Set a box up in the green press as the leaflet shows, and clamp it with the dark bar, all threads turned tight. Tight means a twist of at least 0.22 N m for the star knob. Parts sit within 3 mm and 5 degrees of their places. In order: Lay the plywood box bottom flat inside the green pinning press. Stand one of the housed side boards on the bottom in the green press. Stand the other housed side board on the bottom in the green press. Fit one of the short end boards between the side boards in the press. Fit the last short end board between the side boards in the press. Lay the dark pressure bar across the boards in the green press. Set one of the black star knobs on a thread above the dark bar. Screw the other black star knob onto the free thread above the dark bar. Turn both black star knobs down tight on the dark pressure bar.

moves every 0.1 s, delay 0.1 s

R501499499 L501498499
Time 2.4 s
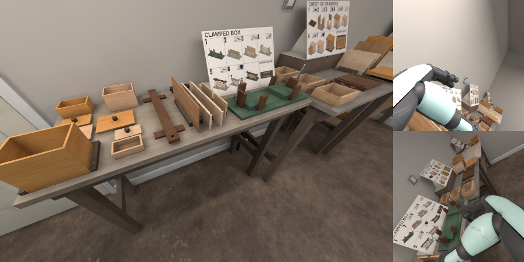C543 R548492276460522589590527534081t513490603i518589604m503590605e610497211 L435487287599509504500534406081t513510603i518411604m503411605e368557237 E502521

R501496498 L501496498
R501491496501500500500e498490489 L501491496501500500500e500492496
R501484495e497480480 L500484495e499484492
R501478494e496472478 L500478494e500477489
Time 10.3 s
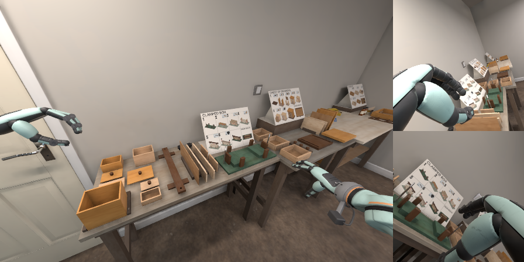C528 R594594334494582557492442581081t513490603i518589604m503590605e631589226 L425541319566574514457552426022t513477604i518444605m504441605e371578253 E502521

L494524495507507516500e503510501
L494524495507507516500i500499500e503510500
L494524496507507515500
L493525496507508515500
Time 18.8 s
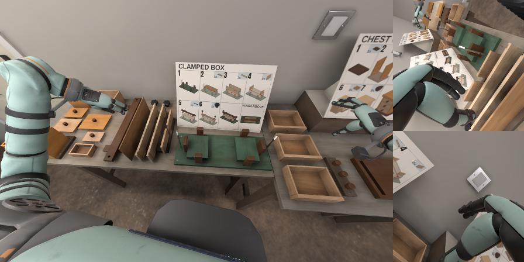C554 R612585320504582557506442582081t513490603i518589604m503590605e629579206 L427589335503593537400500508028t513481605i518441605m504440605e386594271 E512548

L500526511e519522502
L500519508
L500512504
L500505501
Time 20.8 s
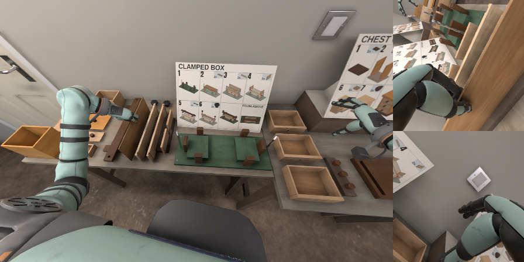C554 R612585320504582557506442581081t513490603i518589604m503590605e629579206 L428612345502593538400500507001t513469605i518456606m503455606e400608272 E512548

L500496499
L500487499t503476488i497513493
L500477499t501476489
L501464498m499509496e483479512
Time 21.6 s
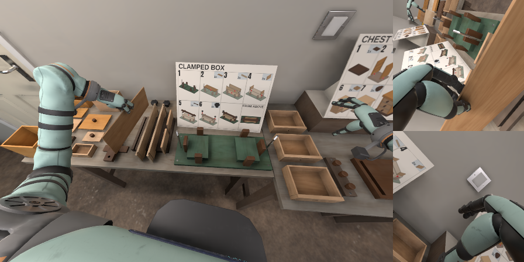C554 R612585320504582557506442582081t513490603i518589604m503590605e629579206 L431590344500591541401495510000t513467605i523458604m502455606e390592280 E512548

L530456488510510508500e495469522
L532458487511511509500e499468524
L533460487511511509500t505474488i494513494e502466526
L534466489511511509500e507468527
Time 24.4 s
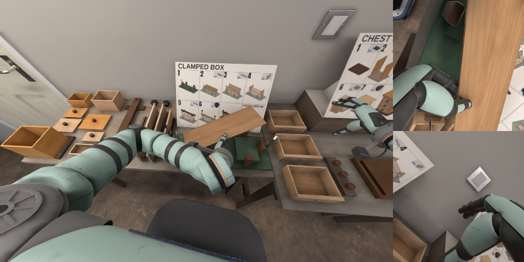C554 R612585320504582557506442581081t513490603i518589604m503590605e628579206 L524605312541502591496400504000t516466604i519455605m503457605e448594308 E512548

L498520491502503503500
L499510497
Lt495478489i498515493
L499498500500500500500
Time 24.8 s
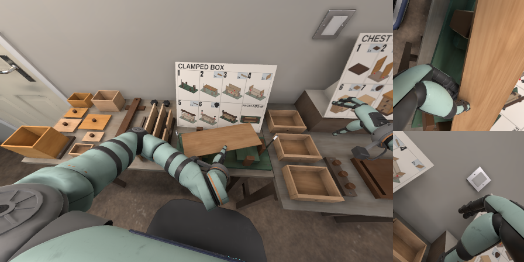C554 R612585320504582557506442581081t513490603i518589604m503590605e628579206 L524613308544500590500400500000t511466604i519456605m504455606e448595307 E512548

hold
Lt503478490i500512494m500511494
hold
L498499499
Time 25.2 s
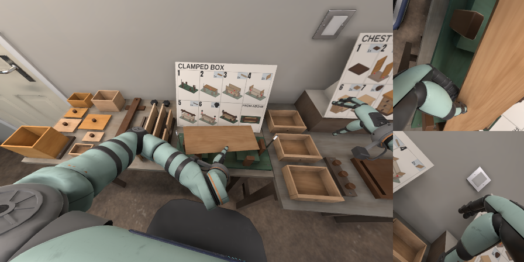C554 R612585320504582558506442581081t513490603i518589604m503590605e628579206 L524613308544500590500400500000t507466604i516457604m505454606e448594307 E512548

Lt505478490i498510495m498511495
hold
Lt508478490i497508496m498512494
Lt509478490m499513493
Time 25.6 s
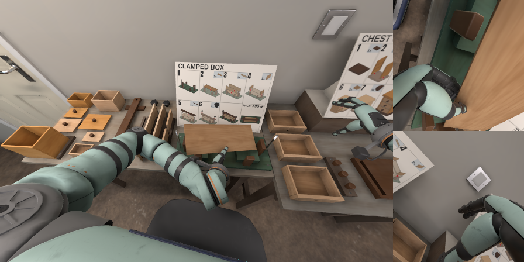C554 R612585320504582557506442581081t513490603i518589604m503590605e628579206 L524613308544500590500400500000t506466603i520460603m505453607e448594307 E512548

hold
L499498499500501499500t510478490m501514492
L499499499498502498500t510477490i499512494m503514492
L499499500497502497500
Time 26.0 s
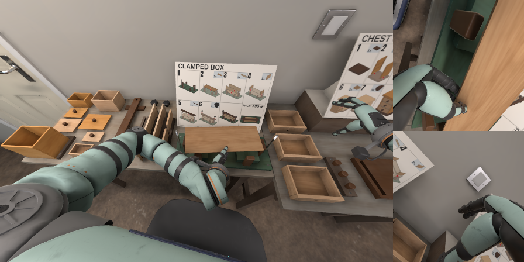C554 R612585320504582558506442581081t513490603i518589604m503590605e628579206 L524613308545500589499400501000t508467604i518456605m501456605e447593308 E512548

L498499500497502497500t509476489m503511494
L498499499497502497500m500509495
L499499499497503496500
L499500500497503496500
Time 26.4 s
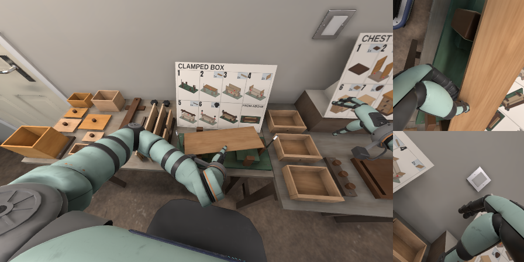C554 R612585320504582558506442581081t513490603i518589604m503590605e628579206 L524614308548502588495400506000t510467604i515456604m505456605e444590310 E512548

L499500500496502497500
L499499499496502497500
L499499499497503496500
L498500499497503496500t508476489i502512495m499510495
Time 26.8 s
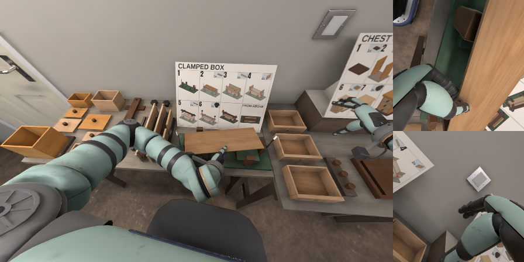C554 R612585320504582558506442581081t513490603i518589604m503590605e628579206 L524614308551505586490401511000t510467604i515457604m505456605e442588311 E512548

L498500499497503497500
L499499500497503497500
L499499500496502496500i496512494m501511494
L499500499496502496500
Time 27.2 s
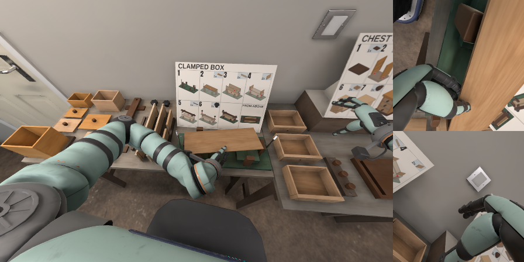C554 R612585320504582558506442581081t513490603i518589604m503590605e628579206 L524615308555506583486402516000t512468605i522458604m502455606e439586313 E512548

L498500499497503496500
L498499500497503496500
L499500500496502497500
L499500499496502497500t508474488i495511494m503512493
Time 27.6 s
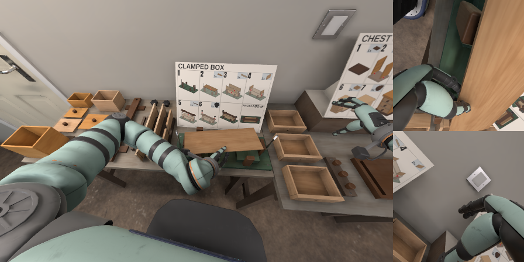C554 R612585320504582558506442581081t513490603i518589604m503590605e628579206 L524615308559507581481404523000t511468605i522459604m501455606e435583314 E512548

L499500499497503496500
L499500500497503496500i496510494m504514492
L499500500496503496500t510474488i500508496
L498499499496502496500
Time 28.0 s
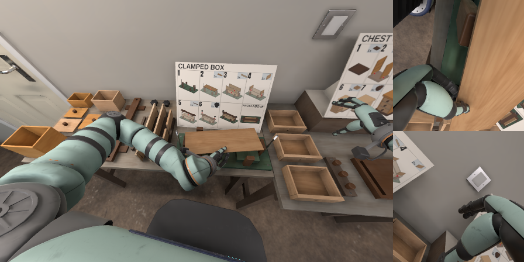C554 R612585320504582558506442581081t513490603i518589604m503590605e628579206 L525616308562508578477407528000t510468605i518459604m501454606e431582314 E512548

L498499499496502496500
L499502500497502497500
L499504500498502498500
L499507499497502498500
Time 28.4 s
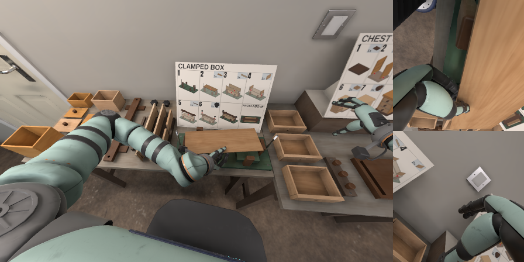C554 R612585320504582558506442581081t513490603i518589604m503590605e628579206 L524617308565509576474409533000t510468605i517459604m502453607e428581314 E512548

L499508499496501499500
L499510499492500500500t512474487
L499512500486500501500t513473487i499505498m502516491
L499513500483500501500t516472487i500502499
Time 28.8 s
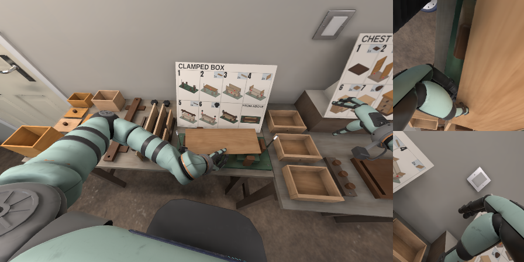C554 R612585320504582558506442581081t513490603i518589604m503590605e629579207 L525621308565515574474413541000t506470604i517463602m502452607e427580314 E512548

L500514501482500501500t519471487i500499501m501515491
L499516502482500502500t512472489i500505497m500511494
L498516504485500502500m499507496
L499515505489500502500
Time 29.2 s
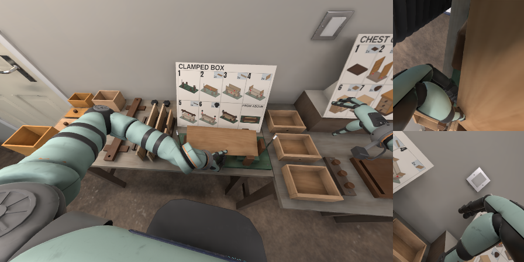C554 R612585320504582558506442581081t513490603i518589604m503590605e629579208 L525624309566531569474423559000t497473603i517464602m506461603e426576317 E512548

Lt522469491m499501500
hold
L499509504t525470492
Lt525469492m500501500
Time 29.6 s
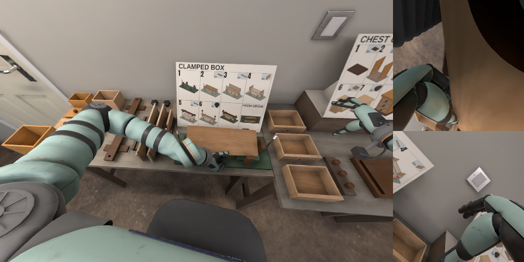C554 R612585320504582558506442581081t513490603i518589604m503590605e629579208 L525626308566536566475429565000t489471600i516469598m504465601e425575317 E512548

L500508503500498504500t521472493i500498502m500498501
L501507502503497505500t521486499i501486505m500488503
L503506501506497506500t519504504i501478506m500478504
L504505499507496507500t522512505i501476505m500477503
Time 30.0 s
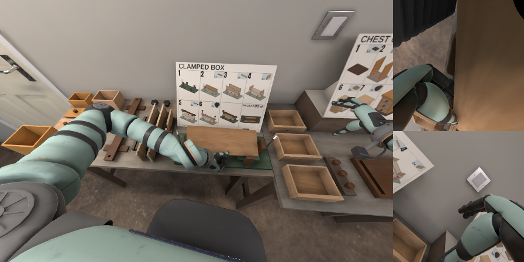C554 R612585320504582558506442581081t513490603i518589604m503590605e629579207 L525626308564536568475426562000t489473600i517462602m504459603e427575317 E512548

L504504499509495507500t524510503i501480502m500483501
L504500497510495507500t516507501
L503497495511495507500t506503500
L503497494512495507500t501501500i500497500
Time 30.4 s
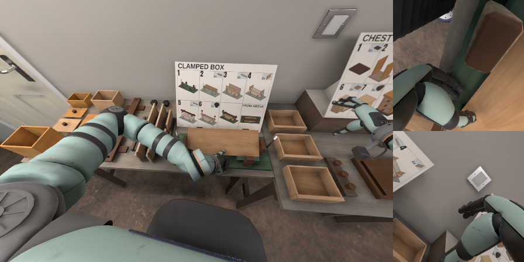C555 R612585319504582557506442582081t513490603i518589604m503590605e628579206 L526627306555532577479416550032t513484604i518440605m504438605e435579315 E512548

L503498495512495507500i500497501
L503499497512495507500m500499500
L501499499512494507500t499500500
L499499500512494507500m500497501
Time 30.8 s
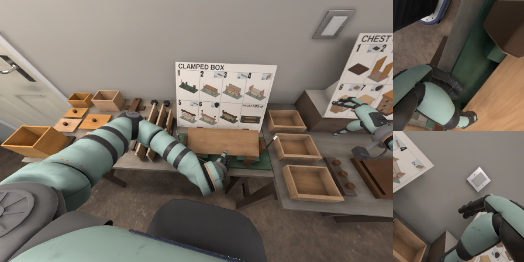C554 R612585320504582558506442581081t513490603i518589604m503590605e628579207 L528626306545521587487406530033t513484604i518437606m503440605e448584314 E512548

L497497502512495507500m500496501
L494494504512495507500m500495501
L493492506512495506500i500501500m501495501
L492490505511495505500
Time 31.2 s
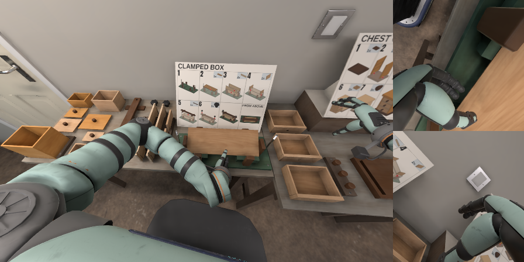C554 R612585320504582557506442581081t513490603i518589604m503590605e628579207 L526624307538512592494401515035t513484604i518437606m503437605e452587312 E512548

L493490503509496505500
L495491502508497504500m500501500
L496494502506497503500i500501499
Lm500502499
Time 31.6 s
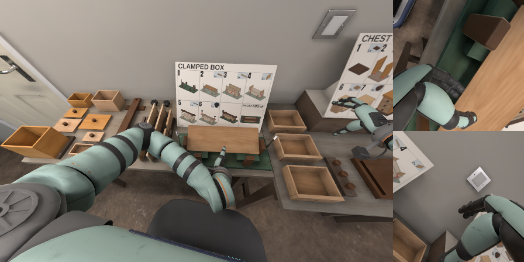C554 R612585320504582558506442581081t513490603i518589604m503590605e628579206 L524620309532502595501400502035t513484604i518437606m504436606e454591308 E512548

hold
hold
L499499498498502500500t500503500i500497500m500497500
L499500498496503499500t500509500i499490500m500491500
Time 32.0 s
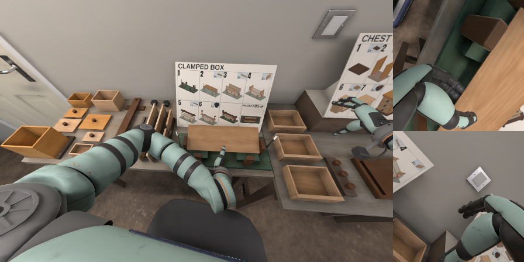C554 R612585320504582558506442581081t513490603i518589604m503590605e628579206 L524620309533503594501400502035t513485604i518437605m504437605e454591309 E512548

L499501499494502499500t500512500i500487500m500487500
L499501501491501500500t500510500m500490500
L499501502490500501500
L499502503490500501500
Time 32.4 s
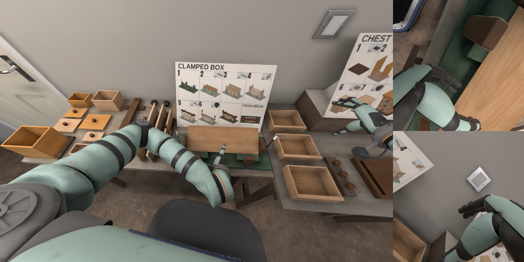C554 R612585320504582558506442581081t513490603i518589604m503590605e628579206 L524622309535514593501401514059t513496605i518425605m504425605e452588311 E512548

L499502506492500501500
L500500507494500500500
L500499508496500500500
L499498510
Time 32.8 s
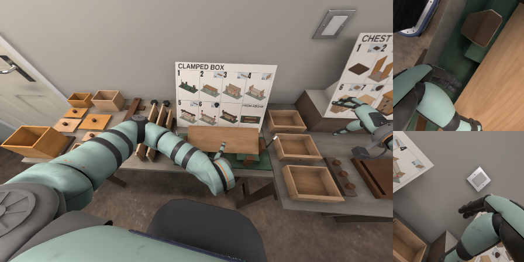C554 R612585320504582558506442581081t513490603i518589604m503590605e628579206 L524623312534523591502403524060t513497605i518424605m504425605e450585313 E512548

L499497510
L500497509
L500498507
L499499505
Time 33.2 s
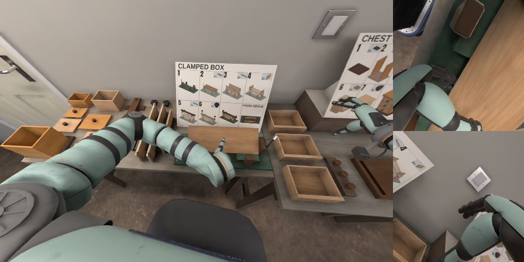C554 R612585320504582558506442581081t513490603i518589604m503590605e628579206 L525622316534523591502403524060t513497605i518424605m504425605e449583314 E512548

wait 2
L499498499
hold
Lt500497500i500504500m500503500
Lt500495500i500507500m500505500
L498498499t500495500m500505500
